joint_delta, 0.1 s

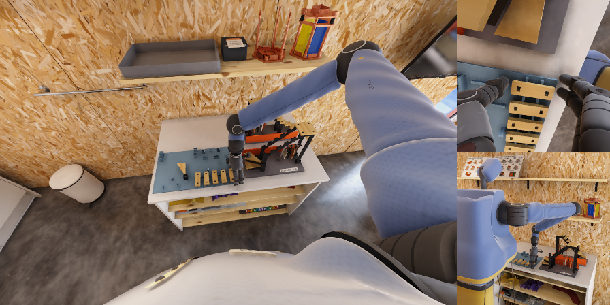R joints 91 28 -126 113 -57 -12 -16, 604 -121 30, -1 0 -100, -99 -12 1, 96, tips 0 -60 177, 15 59 178, -15 59 178. Torso joints 793. Head -9 52. Camera 132 -17 842, 61 -9 -79, -15 -99 0

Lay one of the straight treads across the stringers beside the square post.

R500500500500500500500490t500508500i500500500m500484500 E500500
